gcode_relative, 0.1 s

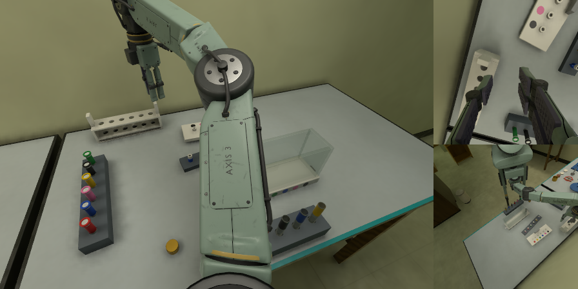R 776 317 170, -1 0 -100, -62 -78 1, 40. Base. Head 10 43. Camera 237 14 485, 72 13 -69, 17 -98 0

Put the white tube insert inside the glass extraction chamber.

G91 G1 X5.6 Y7.7 Z-1.4 A0.0 B0.0 C-7.1 S40.0
